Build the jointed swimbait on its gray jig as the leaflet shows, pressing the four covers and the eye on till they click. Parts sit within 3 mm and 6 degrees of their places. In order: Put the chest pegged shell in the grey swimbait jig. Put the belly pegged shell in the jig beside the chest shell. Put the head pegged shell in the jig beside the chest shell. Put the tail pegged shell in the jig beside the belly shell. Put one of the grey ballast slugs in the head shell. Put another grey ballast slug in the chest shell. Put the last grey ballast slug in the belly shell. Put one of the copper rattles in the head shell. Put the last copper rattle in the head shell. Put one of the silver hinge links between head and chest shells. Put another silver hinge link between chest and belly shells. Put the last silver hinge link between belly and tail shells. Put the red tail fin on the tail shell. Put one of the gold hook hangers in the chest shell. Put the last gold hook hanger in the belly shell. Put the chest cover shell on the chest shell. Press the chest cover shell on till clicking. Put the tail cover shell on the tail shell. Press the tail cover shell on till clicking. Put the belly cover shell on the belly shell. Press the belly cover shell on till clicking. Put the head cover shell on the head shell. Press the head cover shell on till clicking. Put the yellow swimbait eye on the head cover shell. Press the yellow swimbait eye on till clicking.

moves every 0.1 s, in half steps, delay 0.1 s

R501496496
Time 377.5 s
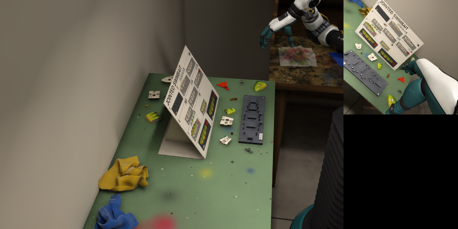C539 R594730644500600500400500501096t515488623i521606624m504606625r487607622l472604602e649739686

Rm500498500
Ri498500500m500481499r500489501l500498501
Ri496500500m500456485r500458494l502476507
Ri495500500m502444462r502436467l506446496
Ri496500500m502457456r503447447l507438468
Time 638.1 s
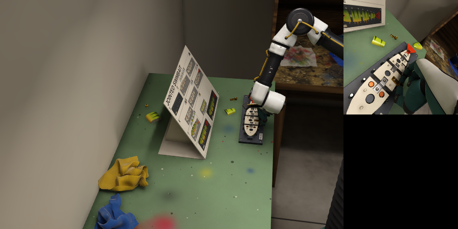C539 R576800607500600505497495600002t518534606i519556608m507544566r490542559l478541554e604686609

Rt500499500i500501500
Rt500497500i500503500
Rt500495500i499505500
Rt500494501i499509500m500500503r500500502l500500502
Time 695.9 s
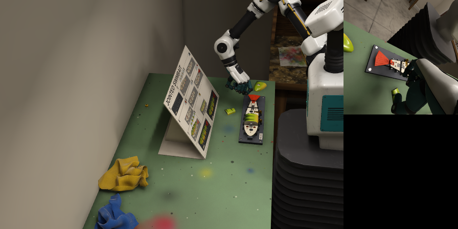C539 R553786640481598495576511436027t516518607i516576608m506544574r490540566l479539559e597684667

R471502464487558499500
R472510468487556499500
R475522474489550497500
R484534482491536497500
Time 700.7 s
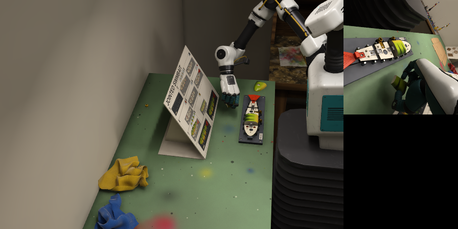C539 R545792632481598494532500405018t517524607i518568608m507544568r490542559l478541554e599689670

R545472485501454501500
R551486487501446501500
R552492492499442501500
R552496503497442500500
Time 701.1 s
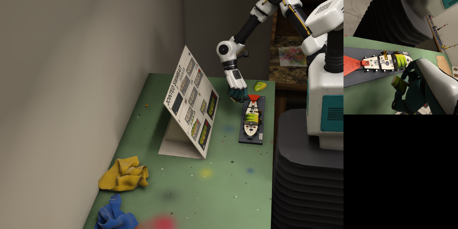C539 R554787629483598488561501421018t517524607i518568608m507544568r490542559l478541554e599686669

R553500514499444499500t499502499i500495498
R551500516501444499500t499503499m500500499
R548498513501444499500i501494498r500500499l501500499
R543502510501444499500m500500498
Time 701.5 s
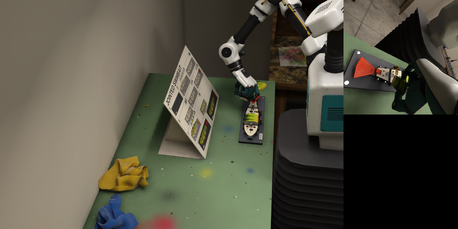C539 R565787632489598481588500452018t516524607i517568608m507544567r490542559l478541554e598685667

R534508508500450497500m500500498r500501498
R526524505500464497500i501495498l500500499
R514534502501480499500t500502499i500496499m499500500r499500500
R506526500m500500502r500499501l500500501
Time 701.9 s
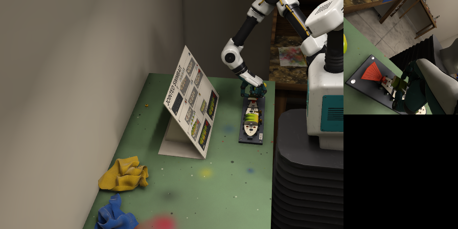C539 R572791634497598478598499482018t516524607i518568608m507544565r490542558l479541553e592685664

R501508499i500496498r500499502
hold
hold
R503498497
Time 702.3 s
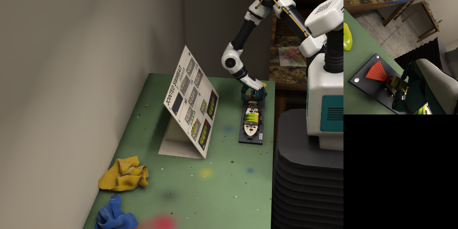C539 R572794634497598479599499484018t517524607i517568608m507544567r490541560l478541554e590685664

R503504497
R503508497
R503508497
R503508497
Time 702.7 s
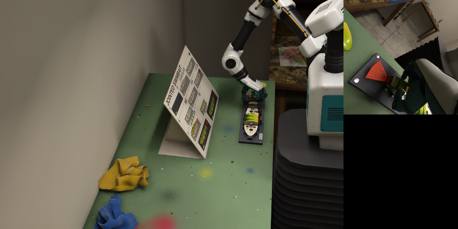C539 R572795634498598479599499483018t517524607i517568608m507544567r490541560l478541554e590686664

R501506496501500501500
R500506497
R501504499
R501504499
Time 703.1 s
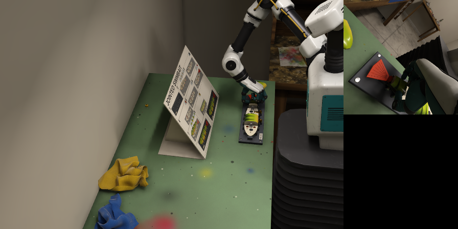C539 R572797634497598479599499483018t517524607i517567608m507544567r490541560l478541554e588687664

R501494499
hold
R501494496
hold
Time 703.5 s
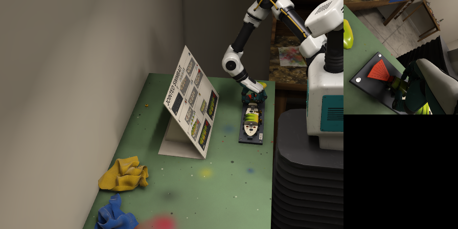C539 R572797634497598479599500483017t517524607i517566607m507544567r490541560l478541554e589687664

hold
hold
R501494499
R501492499
R501492499
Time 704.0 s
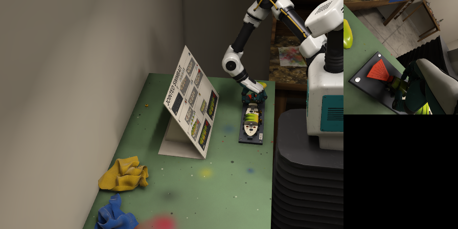C539 R572797633497598479599500483017t517524607i517566607m507544567r490541560l478541554e589687664

hold
hold
hold
R501498499504502498500
R501498499514502497500
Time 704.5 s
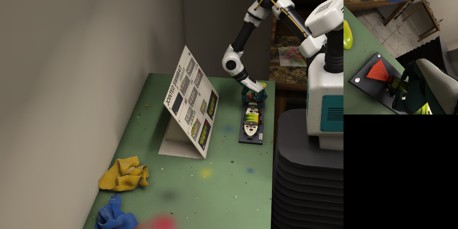C539 R572796634497598480599500483017t517524607i517566607m507544567r490541560l478541554e589686664

R501498499517502497500
R501498499514502497500
R503500500
R503502500
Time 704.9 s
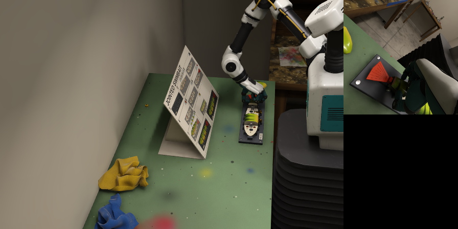C539 R572797634499599490598499482017t517524607i517566607m507544567r490541560l478541554e585685660

R501504499
R500504497
R500502497
R501502499
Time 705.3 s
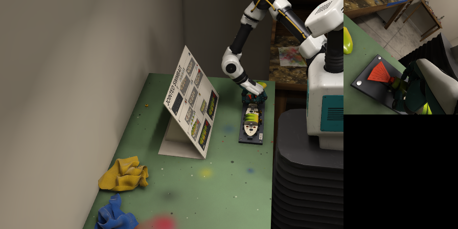C539 R572798634499599490598499482017t517524607i517566607m507544567r490541560l478541554e584686660

R501504499
R501504499
R500502497
R500496497
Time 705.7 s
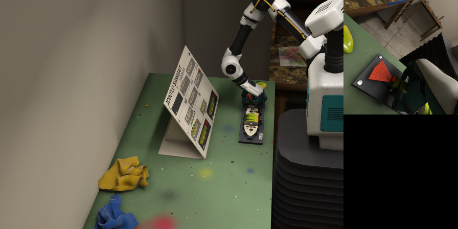C539 R572799634499599490598499482016t517524607i517566607m507544567r490541560l478541554e583686660

hold
hold
hold
hold
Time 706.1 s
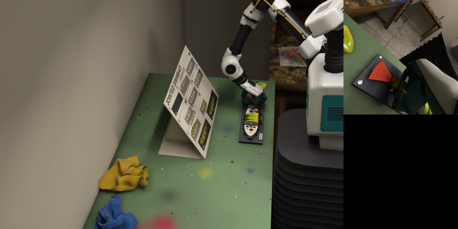C539 R572799634499599490598499482016t517524607i517566607m507544567r490541560l478541554e584686660

hold
Ri500498500
Rt500501500i500499500
Rt500498500i500502500
Rt499495501i499504500
Rt499494501i499505500
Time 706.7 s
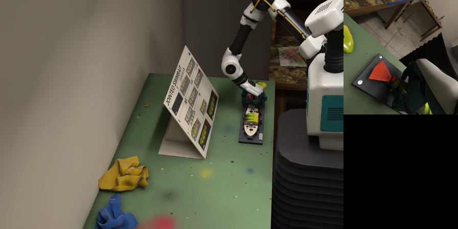C539 R572799634499599489598499482018t517524607i517567607m507544567r490541560l478541554e584686660

Rt499497500i499505500m500500501r500500501l500500501
Rt500500499m500499504r500499503l500499503
Rm500499505r500499505l501498503
R501494499m500499505l501498503
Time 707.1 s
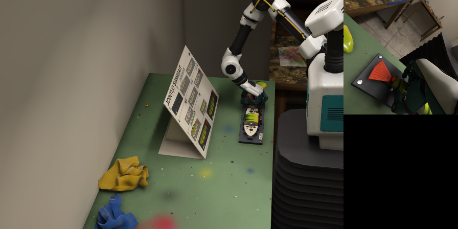C539 R572799634499599490598499482024t516520607i517573607m507544569r490541562l478540556e584686660

R503490497r500500502l501499502
R503484497m500500502r500500502l500500502
R501476499
R501470499
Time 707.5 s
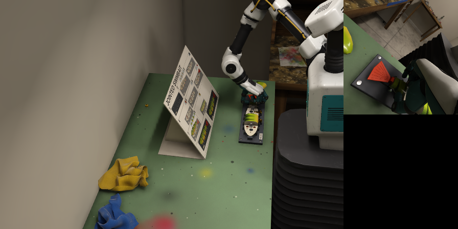C539 R572797634499599490598499482023t516520607i517573607m507543574r490540565l479539559e585685661

R500466497
R501472496
R501484496
hold
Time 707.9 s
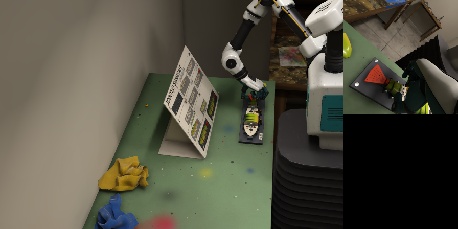C539 R572792634499599490598499482023t516520607i517573607m507543574r490540566l479539559e588682661

hold
R501498499t501505500i501496501
R501502499
R501506499t501505500i501495500
R501508499i500495500
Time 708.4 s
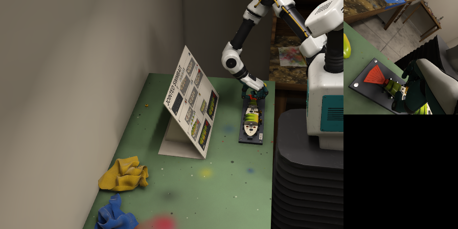C539 R572792634499599490598499482018t517524607i517570608m507543574r490540566l479539559e588682661

R500508497i500495500
R500510497t500501500i500495500
R501508499t500502500i501495500
Rt500503500i501495500
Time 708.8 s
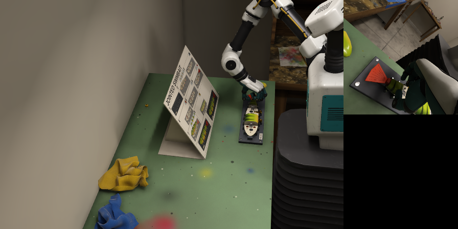C539 R572795634499599490598499482013t517526607i518564608m507543574r490540566l479539559e586684660

Rt500504500i500495500
Rt500504500i500495500
R500498497t500504500i500495500
R500502497t501504500i501495500
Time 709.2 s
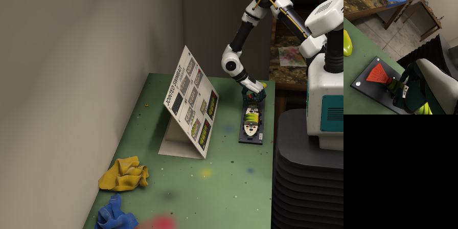C539 R572795635499599490598499482005t517531607i518558608m507543574r490540566l479539559e586684660

R501508499t501504500i501495500
R501510499t500504499i501495499
R501508499t499504499
R501512499t500503500
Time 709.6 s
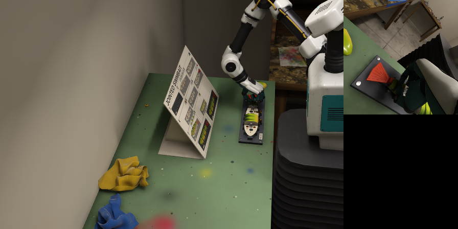C539 R572797634500599490598498482000t518536606i520552607m507543574r490540566l479539559e585685660

R499514499t500503501
R499516499
R500520500t500502502
R500522500t500502502
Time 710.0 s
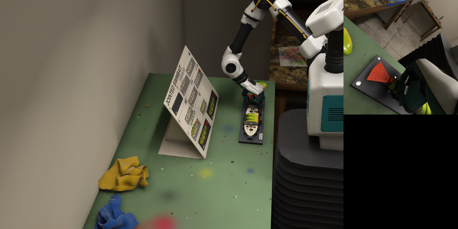C539 R572797634500599490598499481000t517539604i520551605m507543574r490540566l479539559e584685660

R500498500500500500500
hold
Rt501503501
Rt501501499
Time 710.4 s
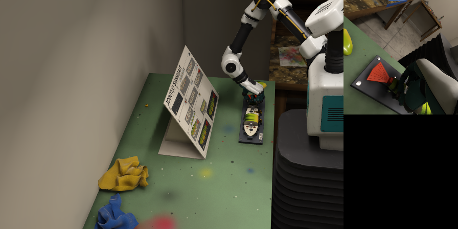C539 R572797634500600490598498481000t517540606i520552607m507543574r490540566l479539559e585685660

Ri500499500m500500498r500500498l500501498
Rt501501499m500500497r500500497
Rr500500498l501500498
R499496499t501499500i500502501
R499488499499500501500t501494501i499509502m500500501r500500501l501500501
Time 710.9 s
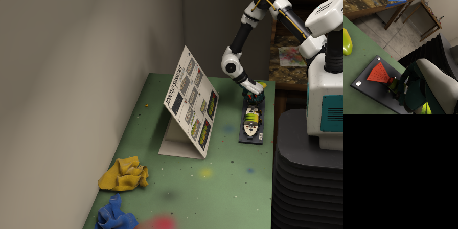C539 R572797634500599490598498481000t517540606i520552607m507543571r490540564l479539557e585685660

R500478497t500489502i498514501m500500502r500500502l500500502
R503468497t500489501i498513501m499500503
R503462497i499508500r500500502
R503462497l500500501
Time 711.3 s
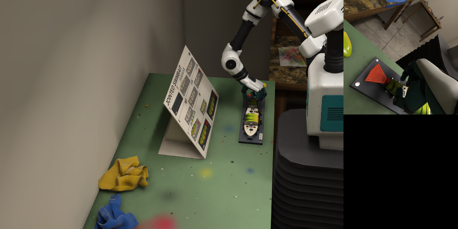C539 R572791634499599489598499481012t517528607i518566608m506543574r490540566l479539559e589682661

R501474499
R500488497
hold
hold
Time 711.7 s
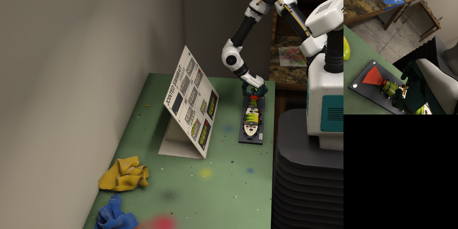C539 R572788634499599489598499481013t518527607i518567608m506543574r490540566l479539560e590680661

R486484503496512502500t499496500i499503500
R469468509490528502500t498486503i498514504
R452460518484542502500t496483508i497516508
R444458524483550500500t497487508i498513507
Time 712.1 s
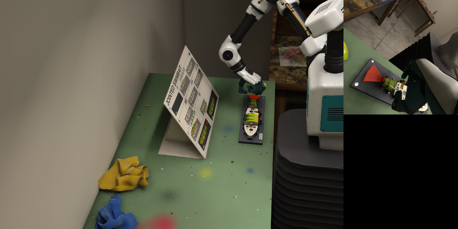C539 R566783636496599483594498465030t516516610i516578612m506543574r490540566l479539560e596682665

R440460528482554499500t499493505
R437464531479554499500t499498501
R437468537479556499500
R440470542482556499500t501500500
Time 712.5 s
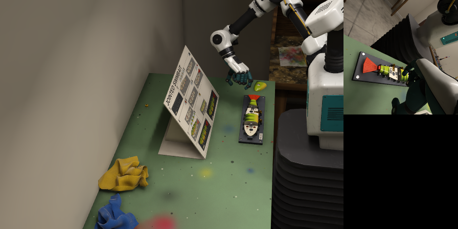C539 R552776643488595472572489432039t514510615i515584616m506543574r490540566l479539560e601687670

R442470547482554502500
R440470548482554502500t501500500
R445468549480556503500
R449466548480554503500
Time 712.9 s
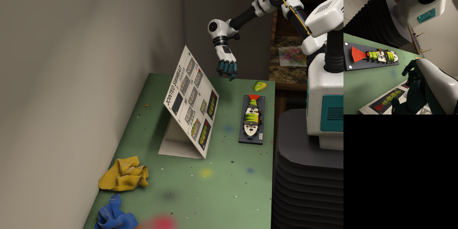C539 R539770654475591466540478411039t515510615i515584616m506543574r490540566l479539560e604693673

R453458544479554505500
R456450538478552506500
R460440528473550508500
R461434518469548509500
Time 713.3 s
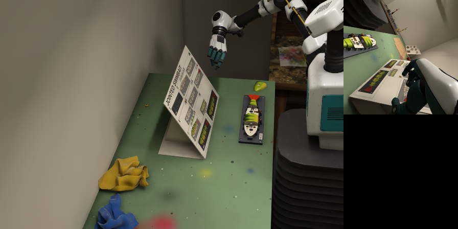C539 R529760662459583463506462408039t515510615i515584616m506543574r490540566l479539560e611697676

R461428509468546511500
R459424505466544509500
R459426502465542508500
R458430504463540507500
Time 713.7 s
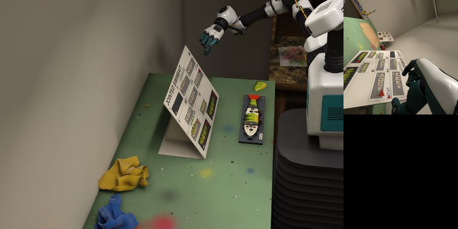C539 R519745664441571460481440422039t515510615i515584616m506543574r490540566l479539560e619699678

R458440509465538502500
R457450517467538499500
R458464524469538495500
R461478529470538494500
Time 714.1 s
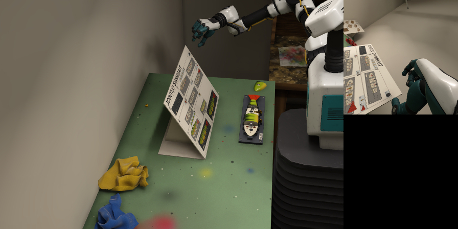C539 R509734668431562462462424447039t515510615i515584616m506543574r490540566l479539560e621698678

R464492535474536489500
R467504540477536486500
R471520545478536482500
R474532547478538479500
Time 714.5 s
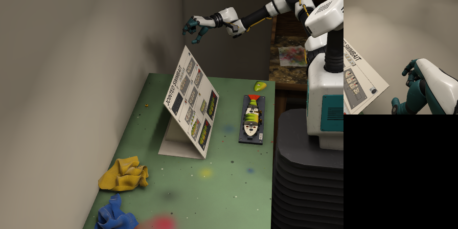C539 R502736677428562468443422474039t515510615i515584616m506543574r490540566l479539560e619696678

R479544549480538475500
R484556548481538474500
R491566544482536469500
R498572540484536468500
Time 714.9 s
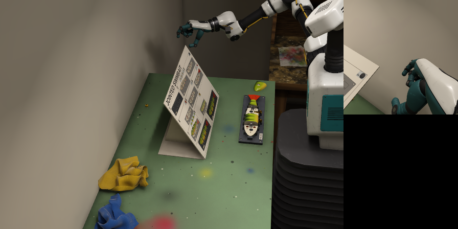C539 R498748688434571477426433503039t515510615i515584616m506543574r490540566l479539560e614693676

R508578535484534465500
R515582528484532465500
R520584522484530465500
R524584512485528464500
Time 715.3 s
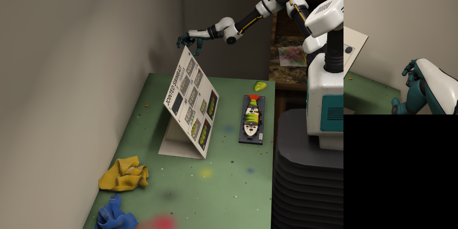C539 R501766695448583480416455529039t515510615i515584616m506543574r490540566l479539560e606691673

R531584502484526462500
R537582493482526464500
R539580488482524464500
R538574481482520466500
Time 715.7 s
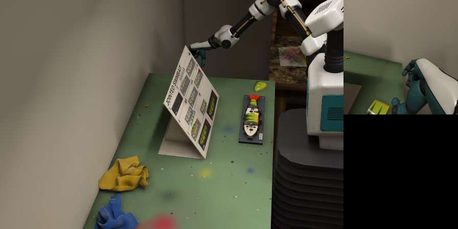C539 R509785695468592476414483549039t515510615i515584616m506543574r490540566l479539560e597690669

R532556478487516473500
R526540481491512480500
R515518487494506489500
hold
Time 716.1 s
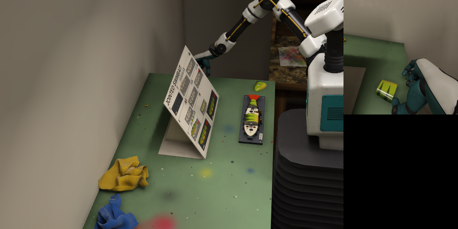C539 R514795692479593471418500557039t515510615i515584616m506543574r490540566l479539560e591690667

hold
hold
hold
R504494496
R506492494
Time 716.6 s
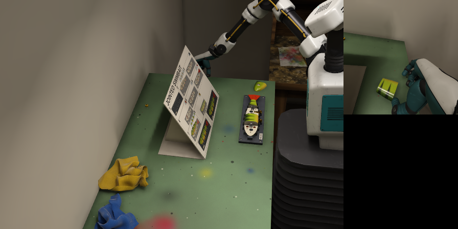C539 R514795692480593470418500557039t515510615i515584616m506543574r490540566l479539560e591690667

hold
hold
hold
R500504489t500500499i500500499
R495514482501500499500
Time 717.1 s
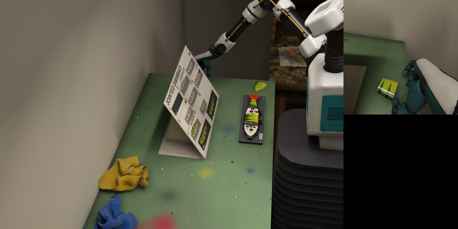C539 R514795691479593470418500557039t515510615i515584616m506543574r490540566l479539560e590690667

R494522478
R494524480503498500500
R498522484
R501520490
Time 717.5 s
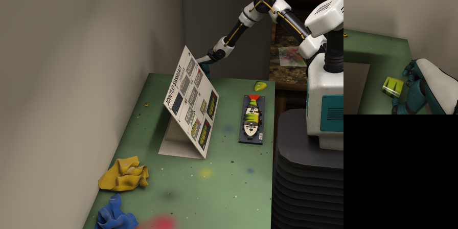C539 R512801688481594471417500556039t515510614i515584615m506543574r490540566l479539560e584693664

R501514496
R503510497
R503508497
R503510497
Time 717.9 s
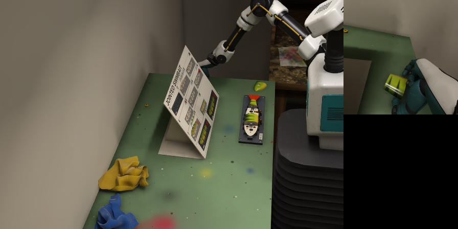C539 R512804687480594471417500556039t515510613i515584615m506543574r490540566l479539560e583695664

R503512497t500500501
Rt500504497i501495493
Rt500506494
Ri501495494
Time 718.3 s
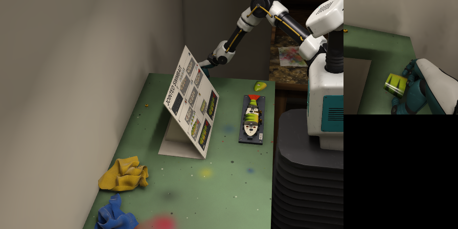C539 R513805687481594471417500556036t517512612i516581611m506543574r490540566l479539560e582696664

Rt499504496i500495498
Rt500505499
Rt500502500i500499500
Rt500506499i501495498m501500498r500500498l500500498
